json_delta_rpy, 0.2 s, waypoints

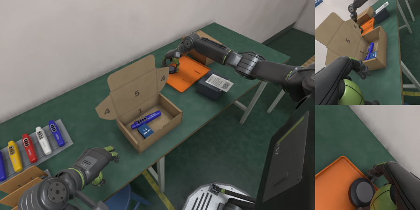R 623 -483 770, -2 0 -100, 100 -6 -2, 62, tips 15 10 125, 23 88 125, 6 84 126, -10 43 56, -22 42 51. L 483 179 898, 7 -14 -99, -16 98 -14, 55, tips 15 -12 124, 24 -82 126, 6 -82 125, -10 -41 66, -22 -39 60. Base. Camera 235 261 1445, 35 -53 -77, -85 -52 -3

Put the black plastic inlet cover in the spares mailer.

{"right": {"position": {"x": 0.0, "y": 0.0, "z": -4.9}, "rotation": {"roll": 0.0, "pitch": -0.2, "yaw": 0.1}, "grip": 0.48, "thumb": {"thumb_x": -0.8, "thumb_y": 20.4, "thumb_z": -2.1}, "index": {"index_x": -0.8, "index_y": -9.8, "index_z": -0.1}, "middle": {"middle_x": 0.0, "middle_y": -10.9, "middle_z": -1.7}, "ring": {"ring_x": -0.2, "ring_y": -0.3, "ring_z": 0.2}, "little": {"little_x": 0.5, "little_y": -0.1, "little_z": 0.1}}, "left": {"position": {"x": -0.2, "y": 0.2, "z": 0.1}, "thumb": {"thumb_x": 0.1, "thumb_y": 0.0, "thumb_z": -0.5}, "index": {"index_x": 0.0, "index_y": 0.2, "index_z": 0.0}, "middle": {"middle_x": 0.0, "middle_y": 0.2, "middle_z": 0.0}, "little": {"little_x": 0.2, "little_y": 0.0, "little_z": 0.0}}, "base": {"forward": 0.1, "left": -0.1, "turn_left": 0.0}}
